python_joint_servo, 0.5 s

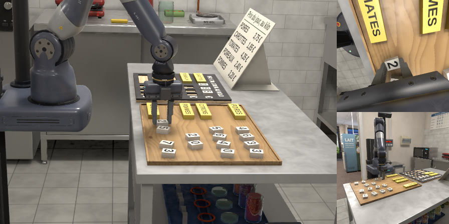R joints 18 35 109 1 35 -116, 400 -109 28, 1 1 -100, 99 13 1, 35. Torso joints 534. Base. Camera 267 -1739 594, 9 95 -31, 100 -8 4
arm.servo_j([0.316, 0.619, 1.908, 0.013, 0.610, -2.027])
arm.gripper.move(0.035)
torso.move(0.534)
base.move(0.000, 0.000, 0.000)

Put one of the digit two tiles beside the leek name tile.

arm.servo_j([0.202, 0.526, 1.890, 0.009, 0.721, -1.896])
arm.gripper.move(0.026)
